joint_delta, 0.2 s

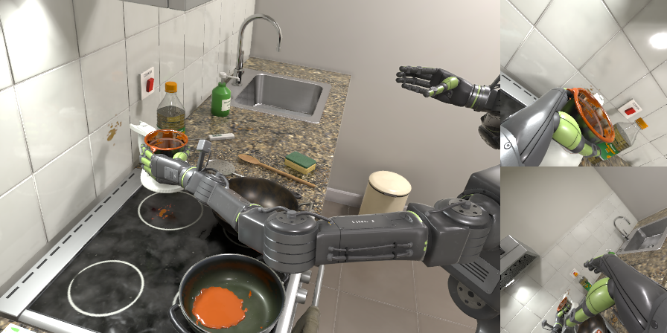R joints 81 33 -43 143 35 -79 142, 377 15 1330, 28 96 -5, 95 -27 13, 96, tips 15 -12 123, 21 106 124, 4 106 125, -13 107 122, -28 104 102. L joints 86 73 -102 75 -28 -21 -149, 658 557 1091, 93 -36 -9, -36 -93 0, 93, tips 15 7 124, 20 -108 123, 4 -94 126, -13 -94 122, -27 -106 101. Torso joints 426. Camera -247 886 1641, 71 -47 -52, -50 -86 10

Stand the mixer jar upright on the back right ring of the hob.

R500501501501501500500500 L405479548458336491653485t502450499i500528506m501517498r500507500l499502501
